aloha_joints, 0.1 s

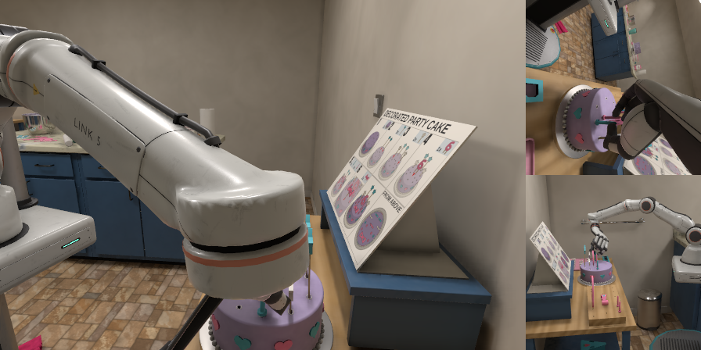R joints 14 55 56 -91 -128 50, 701 28 1007, 27 54 -80, -83 55 9, 6, tips 24 47 155, 25 87 156, 9 61 105, -14 58 94, -30 56 84. Torso joints 571. Camera 827 -350 1306, -32 91 -28, 94 33 2
[0.243, 0.968, 0.972, -1.582, -2.236, 0.881, 0.04, 0.024, 0.047, 0.155, 0.025, 0.087, 0.156, 0.009, 0.061, 0.105, -0.014, 0.058, 0.094, -0.030, 0.056, 0.084, 0.571]

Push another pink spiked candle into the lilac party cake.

[0.256, 0.936, 0.987, -1.563, -2.272, 0.908, 0.05, 0.024, 0.046, 0.155, 0.025, 0.088, 0.156, 0.009, 0.062, 0.105, -0.014, 0.058, 0.093, -0.030, 0.056, 0.084, 0.571]
